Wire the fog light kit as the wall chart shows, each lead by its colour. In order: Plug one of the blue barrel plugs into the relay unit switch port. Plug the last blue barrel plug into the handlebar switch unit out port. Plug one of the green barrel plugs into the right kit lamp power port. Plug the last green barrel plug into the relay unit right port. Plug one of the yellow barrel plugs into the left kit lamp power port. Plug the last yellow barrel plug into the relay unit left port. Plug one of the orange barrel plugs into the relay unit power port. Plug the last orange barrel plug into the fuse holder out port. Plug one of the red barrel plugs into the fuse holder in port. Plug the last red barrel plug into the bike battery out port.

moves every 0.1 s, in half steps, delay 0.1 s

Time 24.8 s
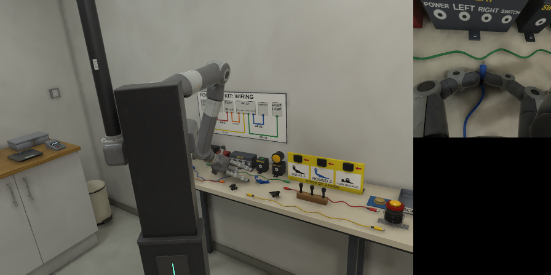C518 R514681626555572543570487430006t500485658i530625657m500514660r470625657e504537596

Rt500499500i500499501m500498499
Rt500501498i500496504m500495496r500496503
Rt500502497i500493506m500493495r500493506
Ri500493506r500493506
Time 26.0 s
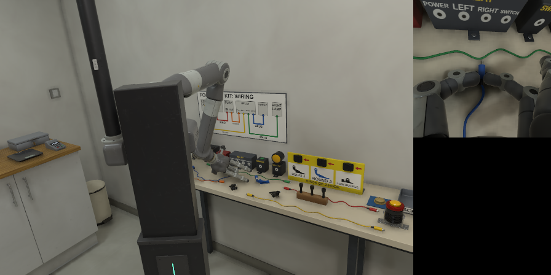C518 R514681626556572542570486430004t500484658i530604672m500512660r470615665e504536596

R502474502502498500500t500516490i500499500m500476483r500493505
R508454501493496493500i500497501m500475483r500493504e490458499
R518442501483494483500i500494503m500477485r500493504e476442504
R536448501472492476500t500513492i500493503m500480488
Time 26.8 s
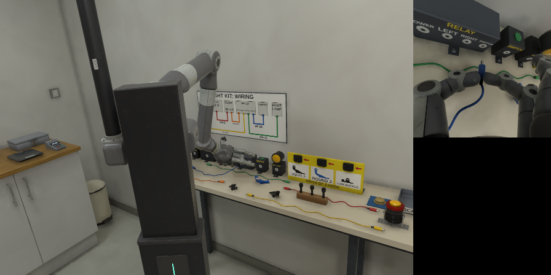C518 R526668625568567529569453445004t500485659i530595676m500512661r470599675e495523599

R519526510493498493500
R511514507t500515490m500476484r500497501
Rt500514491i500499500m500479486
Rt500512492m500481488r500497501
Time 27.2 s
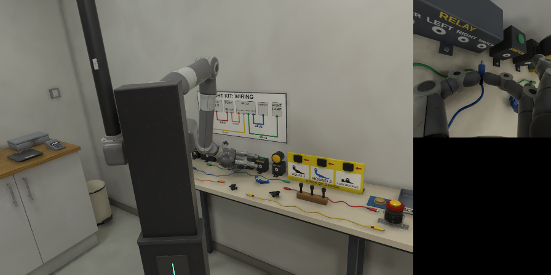C518 R530673626572564527567447449004t500485659i530594677m500512661r470595676e493530602

Rt500509494i500497501m500486492r500497501
R502500504t500508494i500499500m500488492r500498501
R509504513500496500500r500500501
R516504523500494500500i500502500r500501500
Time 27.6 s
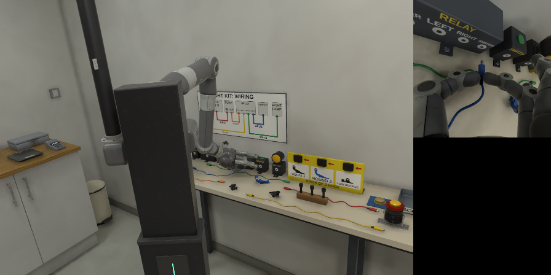C518 R530673627572564527567447449004t500485658i530592677m500512661r470593677e493530602

R518502523500496500500
R516500519
R511500513
R507500507e510502495
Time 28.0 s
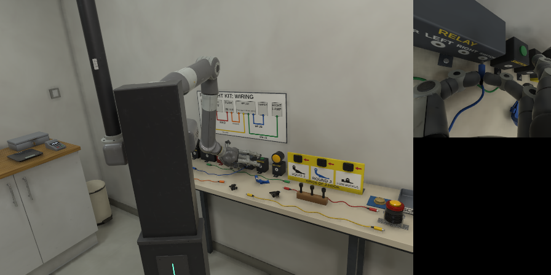C518 R534673631571564529569446451004t500485658i530594677m500512661r470593677e494531601

R504500506
R504500506
R504498506
R504498506t500510494i500500499m500485491r500501499
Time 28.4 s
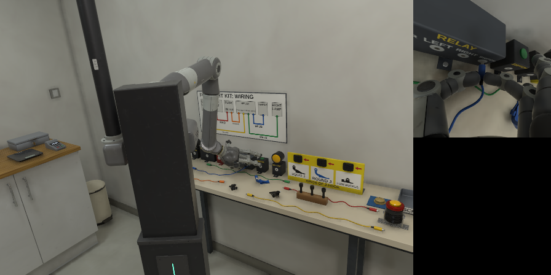C518 R534673632571564529569447451004t500485658i530594677m500512660r470594677e495531601

R504498506502498500500t500511493m500482490
R506498505t500513492m500480488
R507498507t500514491m500478486
R507498509t500516490m500475484
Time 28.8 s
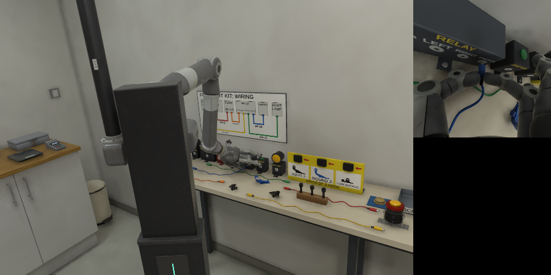C518 R535673632570564530569447451004t500485658i530594676m500512661r470594676e495531601

R513498517t500517489m500474482
R520496526
R518496525
R513496517
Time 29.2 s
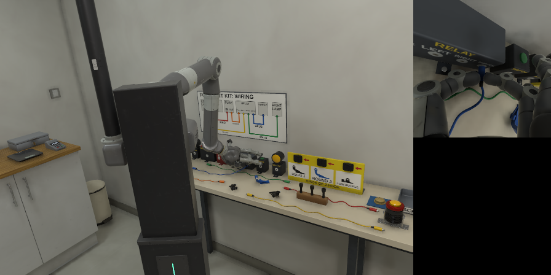C518 R536673635570565529569447451004t500485658i530594676m500512660r470594676e496531601

hold
hold
R504498504
R500500500m500475483
R498500498
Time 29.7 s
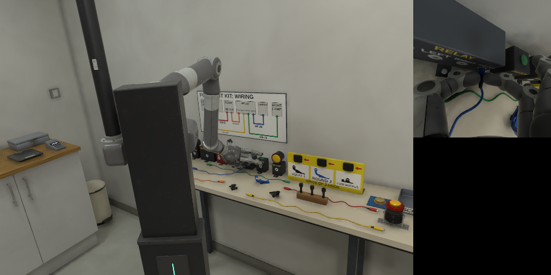C518 R536673635570564530569447451004t500484659i530594676m500512660r470594676e495531601

Rt500513491m500481488
R500500500t500505497m500493496
R500500502t500499500m500501500
Rt500498500m500502500
Rt500496500m500504500
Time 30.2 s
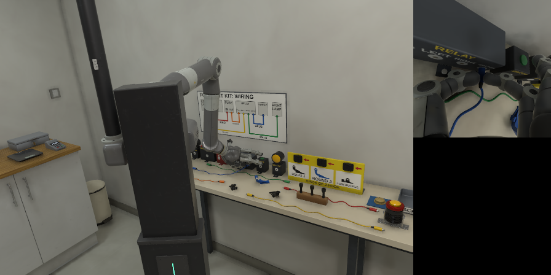C518 R536673635571564530569447451005t500484659i530594676m500512660r470594676e495531601

Rt500495500m500505500
Ri500514493m500505500r500514493
Ri500520489m500503500r500520489
hold
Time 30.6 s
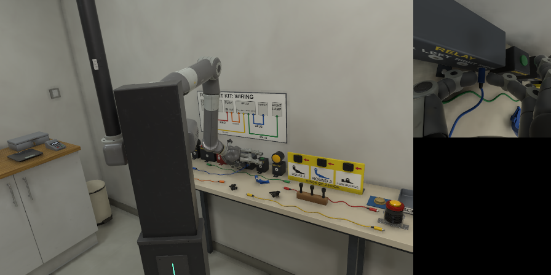C518 R536673635571564530569447451015t500480658i530606671m500518660r470606671e495531601

R498496500i500515490r500515490
R490480501496494498500i500511491r500512491
R480460502490484497500i500509493r500509493
R470442506480464496500i500506495r500505496
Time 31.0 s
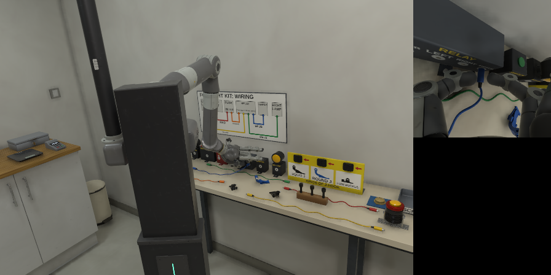C518 R534669635570564532571444457015t500479658i530621660m500518660r470622659e493526601

R465432513471444492500t500501500e487422483
R465432519469432487500e486420479
R466436525467426485500r500501499e486424475
R465444533468424481500
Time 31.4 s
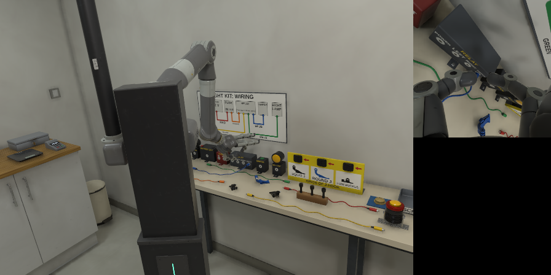C518 R527656639558567546575434501015t500480658i530624657m500518660r470624658e491513598

R467452539474422478500
R463462541480422476500
R459470540484422473500
R455480536486422471500
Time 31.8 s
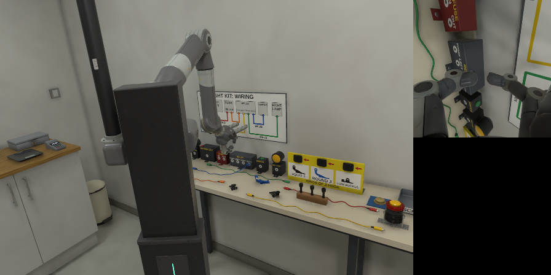C518 R518646648538569562544428553015t500480658i530624657m500518660r470623658e487501594

R449488532490422471500
R444494527494420470500
R444498521497420468500
R441504517497422466500
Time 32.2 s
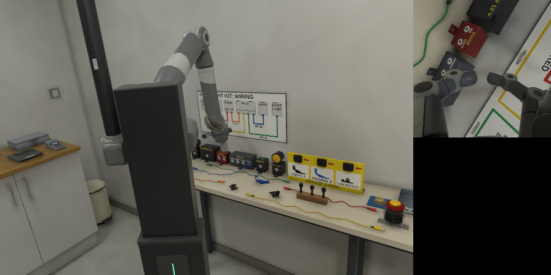C518 R506643655513568572487429569015t500480658i530624657m500518660r470623658e485498593

R439510513497422466500
R438514507499422466500
R440520503499422466500
R442526501499424466500
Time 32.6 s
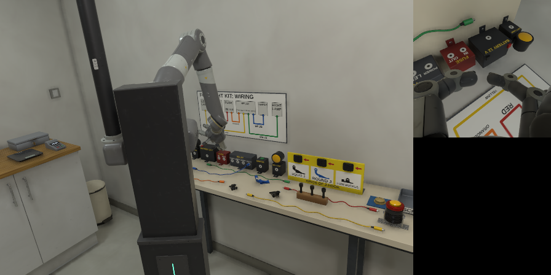C518 R490646657485569570427444540015t500480658i530624657m500518660r470623658e478502598

R442530497499424468500
R441534493499422468500
R445538491503422468500e446536529
R445544489506422471500
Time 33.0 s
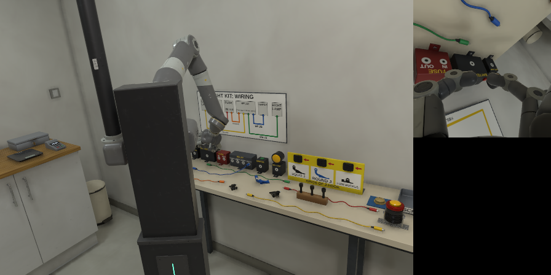C518 R477654655465575555407467486015t500480658i530624657m500518660r470623658e468509604

R445550489508422475500
R451552488510430479500
R457552492511440483500
R468546497509456489500
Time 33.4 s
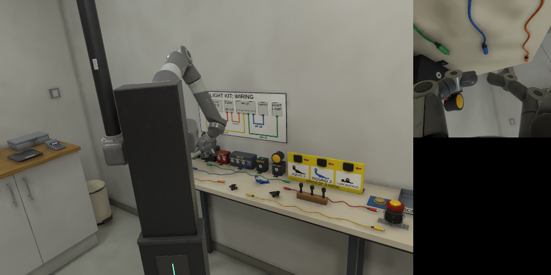C518 R465665652452579538424485436015t500480658i530624657m500518660r470623658e460521609

R480538500506474496500
R490520501504488498500
hold
hold
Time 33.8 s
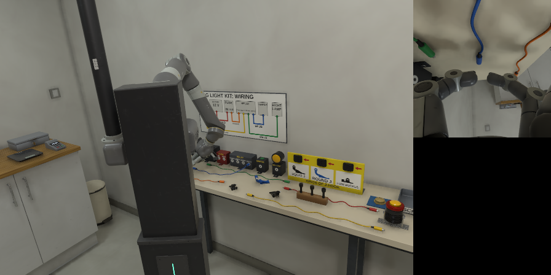C518 R462671652449579534433489427015t500480658i530624657m500518660r470623658e459527611

hold
R496512504
R493524507498502500500
R491530509
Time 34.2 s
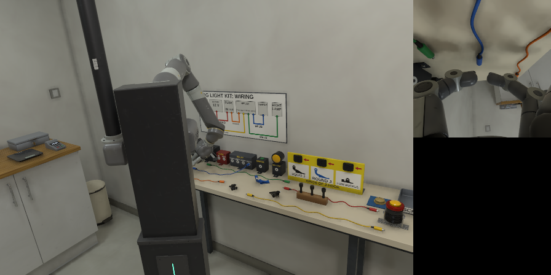C518 R461673653450579534432488427015t500480658i530624657m500518660r470623658e459529611

R491530509
R493528507
R494524504500502500500t500504500m500496500e496526504
R498518502t500505500m500495500e494518502
